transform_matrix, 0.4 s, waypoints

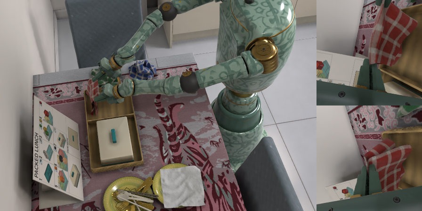R 758 -73 155, 80 9 -59, -59 1 -81, 3. L 758 53 153, 78 -28 -57, -59 0 -81, 2. Base. Camera 675 1277 1629, -10 -61 -79, -98 19 -1
right matrix: 0.065 -0.591 0.804 0.758 -0.996 0.009 0.087 -0.073 -0.059 -0.806 -0.588 0.155; gripper: 0.003
left matrix: -0.225 -0.587 0.778 0.758 -0.961 0.004 -0.276 0.053 0.158 -0.810 -0.565 0.153; gripper: 0.002
base: 0.000 0.000 0.000

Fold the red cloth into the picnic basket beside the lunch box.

right matrix: 0.062 -0.634 0.771 0.732 -0.996 0.009 0.087 -0.073 -0.062 -0.773 -0.631 0.133; gripper: 0.001
left matrix: -0.209 -0.634 0.745 0.732 -0.964 0.006 -0.265 0.055 0.164 -0.773 -0.612 0.131; gripper: 0.001
